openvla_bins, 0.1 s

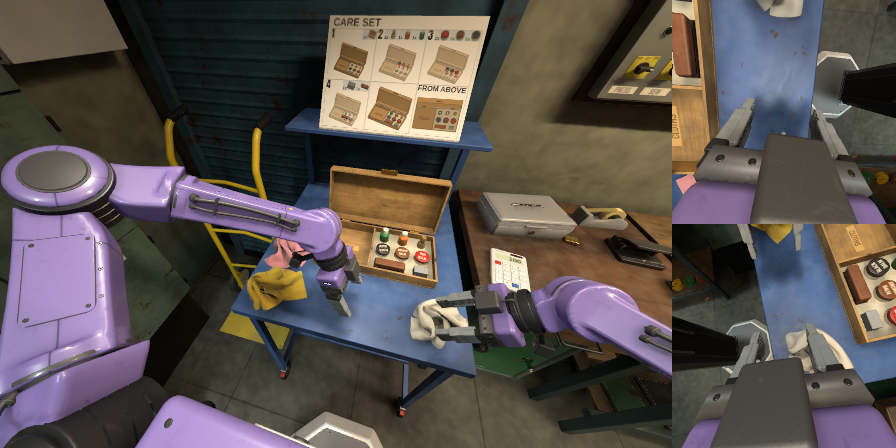R 222 193 462, -67 35 66, 33 -65 68, 60. L 34 169 537, 32 76 56, -36 64 -67, 80. Base. Camera 1411, 0 -72 -69

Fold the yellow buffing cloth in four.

128 128 128 128 128 128 163 127 128 129 128 125 127 217 128 128 128
